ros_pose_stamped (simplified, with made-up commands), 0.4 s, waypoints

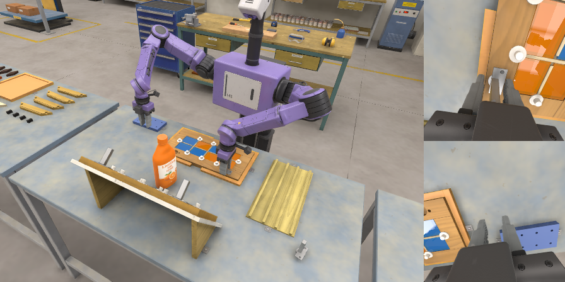R 440 -349 108, 0 0 -100, 14 -99 0, 28. L 408 111 40, 0 0 -100, -99 -14 0, 36. Base. Camera 1169 537 865, -66 -44 -61, -58 82 4
right_pose: {position: {x: 0.4403, y: -0.3490, z: 0.1081}, orientation: {x: -0.998, y: -0.069, z: -0.001, w: 0.001}}
right_gripper: {position: 0.0281}
left_pose: {position: {x: 0.4078, y: 0.1109, z: 0.0400}, orientation: {x: -0.754, y: 0.657, z: -0.002, w: 0.000}}
left_gripper: {position: 0.0361}
base: {forward: 0.0000, left: 0.0000, turn_left: 0.000}

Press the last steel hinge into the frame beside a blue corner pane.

right_pose: {position: {x: 0.4406, y: -0.3488, z: 0.1078}, orientation: {x: -0.998, y: -0.070, z: -0.001, w: 0.000}}
left_pose: {position: {x: 0.4090, y: 0.1144, z: 0.0948}, orientation: {x: -0.754, y: 0.657, z: -0.001, w: -0.001}}
base: {forward: -0.0002, left: 0.0000, turn_left: 0.000}
